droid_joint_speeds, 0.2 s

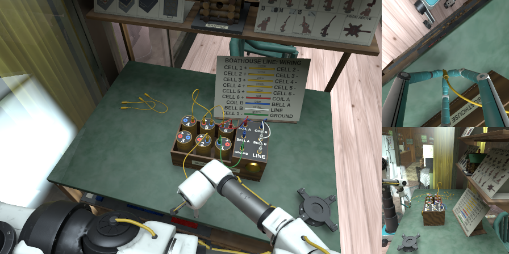R joints 59 94 -84 139 -119 56 -146, 305 -297 66, 29 10 -95, 90 30 30, 8, tips 0 -13 198, 9 6 199, -7 4 200. Torso joints 447. Base. Camera -65 -389 992, 60 14 -78, 19 -98 -3

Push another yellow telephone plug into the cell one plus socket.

[0.00, 0.00, 0.00, 0.00, 0.00, 0.00, 0.00, 1.00, 0.000, 0.000, 0.000, 0.000, 0.000, 0.000, 0.000, 0.000, 0.000, 0.000, 0.000, 0.000, 0.00]
